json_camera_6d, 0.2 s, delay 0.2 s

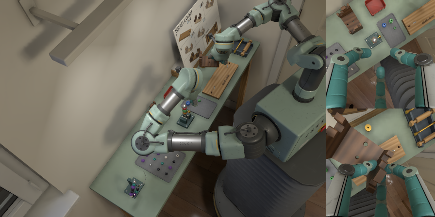R 284 -254 1497, 9 15 98, 99 -6 -8, 6, tips 0 -16 146, 4 7 142, -7 6 143. L 110 -56 1276, 6 20 98, 53 -84 14, 41, tips 0 29 147, 25 -14 146, -25 -14 146. Base. Camera 1309, -11 -55 -83
{"right": {"position": [0.284, -0.254, 1.497], "rotation": [-0.045, -0.987, 0.153, 0.995, -0.058, -0.082], "gripper": 0.006, "thumb": [0.000, -0.016, 0.146], "index": [0.004, 0.007, 0.142], "middle": [-0.007, 0.006, 0.143]}, "left": {"position": [0.110, -0.056, 1.276], "rotation": [-0.848, -0.508, 0.152, 0.527, -0.838, 0.141], "gripper": 0.041, "thumb": [0.000, 0.029, 0.147], "index": [0.025, -0.014, 0.146], "middle": [-0.025, -0.014, 0.146]}, "base": [0.000, 0.000, 0.000]}

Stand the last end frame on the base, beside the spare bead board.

{"right": {"position": [0.320, -0.234, 1.553], "rotation": [0.292, -0.952, 0.091, 0.935, 0.264, -0.237], "gripper": 0.002, "thumb": [0.001, 0.005, 0.134], "index": [-0.010, -0.005, 0.130], "middle": [0.010, -0.005, 0.130]}, "left": {"position": [0.057, 0.006, 1.351], "rotation": [-0.972, 0.172, -0.162, -0.211, -0.940, 0.268], "gripper": 0.042, "thumb": [0.000, 0.029, 0.147], "index": [0.025, -0.015, 0.146], "middle": [-0.025, -0.015, 0.146]}, "base": [0.000, 0.000, 0.000]}
